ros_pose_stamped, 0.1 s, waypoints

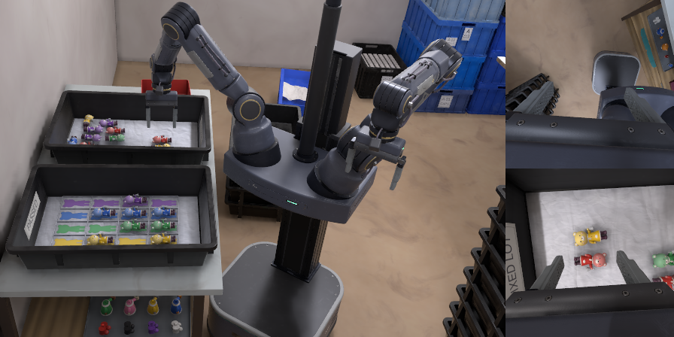R 83 -527 99, 22 16 -96, 61 -79 0, 81. L 300 301 376, 0 0 -100, 0 -100 0, 110. Base. Camera 1458 531 1184, -73 -35 -59, -50 86 9
right_pose: {position: {x: 0.0835, y: -0.5274, z: 0.0991}, orientation: {x: -0.937, y: -0.320, z: -0.131, w: 0.043}}
right_gripper: {position: 0.0813}
left_pose: {position: {x: 0.3003, y: 0.3006, z: 0.3756}, orientation: {x: 1.000, y: 0.000, z: -0.001, w: 0.000}}
left_gripper: {position: 0.1100}
base: {forward: 0.0000, left: 0.0000, turn_left: 0.000}

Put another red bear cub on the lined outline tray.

right_pose: {position: {x: 0.0704, y: -0.5366, z: 0.0730}, orientation: {x: -0.943, y: -0.302, z: -0.131, w: 0.041}}
left_pose: {position: {x: 0.3000, y: 0.2997, z: 0.3757}, orientation: {x: 1.000, y: 0.000, z: 0.000, w: 0.000}}
base: {forward: -0.0002, left: 0.0000, turn_left: 0.000}
